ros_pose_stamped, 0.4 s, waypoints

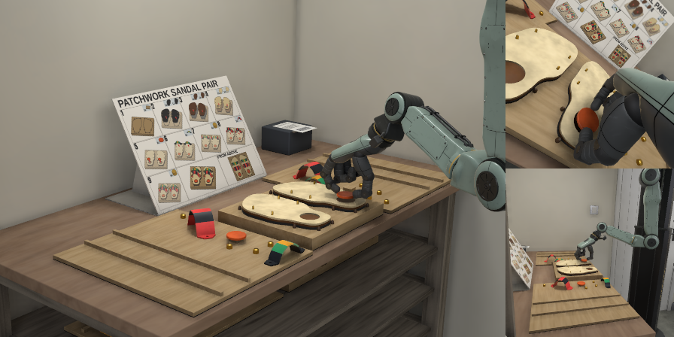R 324 -309 54, 1 -2 -100, 80 -60 2, 21, tips 23 28 129, 23 83 131, 8 53 80, -13 51 71. Base. Camera 492 1506 673, 3 -96 -29, -100 -3 1
pose: {position: {x: 0.3237, y: -0.3085, z: 0.0538}, orientation: {x: 0.894, y: 0.449, z: 0.002, w: 0.010}}
gripper: {position: 0.0214}
thumb: {thumb_x: 0.0225, thumb_y: 0.0276, thumb_z: 0.1292}
index: {index_x: 0.0228, index_y: 0.0835, index_z: 0.1306}
middle: {middle_x: 0.0079, middle_y: 0.0528, middle_z: 0.0801}
ring: {ring_x: -0.0135, ring_y: 0.0505, ring_z: 0.0714}
base: {forward: 0.0000, left: 0.0000, turn_left: 0.000}

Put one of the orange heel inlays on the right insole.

pose: {position: {x: 0.3229, y: -0.3086, z: 0.0434}, orientation: {x: 0.894, y: 0.448, z: 0.000, w: 0.010}}
gripper: {position: 0.0068}
thumb: {thumb_x: 0.0224, thumb_y: 0.0302, thumb_z: 0.1282}
index: {index_x: 0.0235, index_y: 0.0794, index_z: 0.1290}
middle: {middle_x: 0.0079, middle_y: 0.0529, middle_z: 0.0795}
ring: {ring_x: -0.0135, ring_y: 0.0505, ring_z: 0.0710}
